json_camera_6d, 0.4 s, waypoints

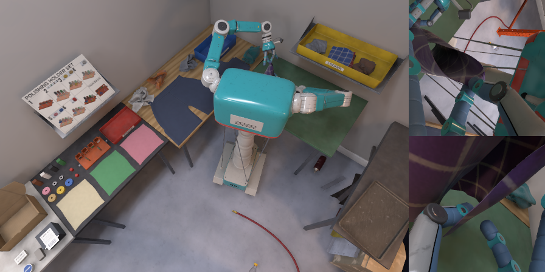R 537 -401 1723, -65 -40 64, 69 -66 28, 14, tips 0 -13 123, 92 0 112, 0 14 124, -93 0 112. L 446 -500 1505, 30 88 37, 68 8 -73, 0, tips 0 -2 122, 83 0 119, 0 -8 128, -85 0 117. Base. Camera 2350, -8 -45 -89
{"right": {"position": [0.537, -0.401, 1.723], "rotation": [-0.313, -0.630, -0.711, 0.693, -0.663, 0.282], "gripper": 0.014, "thumb": [0.000, -0.013, 0.123], "index": [0.092, 0.000, 0.112], "middle": [0.000, 0.014, 0.124], "ring": [-0.093, 0.000, 0.112]}, "left": {"position": [0.446, -0.500, 1.505], "rotation": [0.671, -0.469, 0.575, 0.680, 0.080, -0.729], "gripper": 0.000, "thumb": [0.000, -0.002, 0.122], "index": [0.083, 0.000, 0.119], "middle": [0.000, -0.008, 0.128], "ring": [-0.085, 0.000, 0.117]}, "base": [0.000, 0.000, 0.000]}

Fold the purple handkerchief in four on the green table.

{"right": {"position": [0.536, -0.398, 1.723], "rotation": [-0.315, -0.628, -0.711, 0.687, -0.668, 0.286], "gripper": 0.000, "thumb": [0.000, -0.005, 0.123], "index": [0.095, 0.000, 0.109], "middle": [0.000, 0.005, 0.124], "ring": [-0.095, 0.000, 0.109]}, "left": {"position": [0.446, -0.500, 1.505], "rotation": [0.671, -0.469, 0.575, 0.680, 0.080, -0.729], "gripper": 0.000, "thumb": [0.000, -0.015, 0.113], "index": [0.084, 0.000, 0.118], "middle": [0.000, 0.021, 0.110], "ring": [-0.085, 0.000, 0.118]}, "base": [0.000, 0.000, 0.000]}
